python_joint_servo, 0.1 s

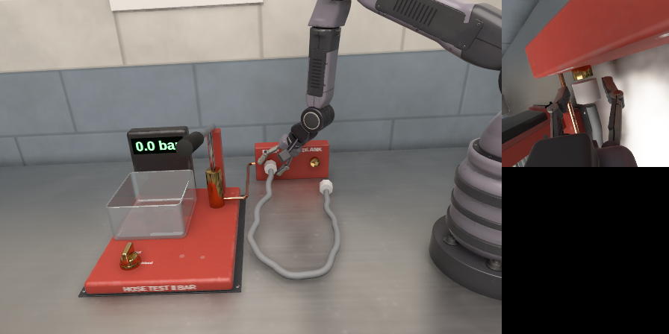R joints -3 61 115 -6 -37 62, 506 41 62, 65 10 -76, -59 -57 -58, 46. Camera -89 667 461, 67 -62 -42, -70 -72 -5
arm.servo_j([-0.058, 1.060, 2.012, -0.102, -0.646, 1.086])
arm.gripper.move(0.046)

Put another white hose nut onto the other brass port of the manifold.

arm.servo_j([-0.059, 1.016, 2.068, -0.068, -0.646, 1.043])
arm.gripper.move(0.050)
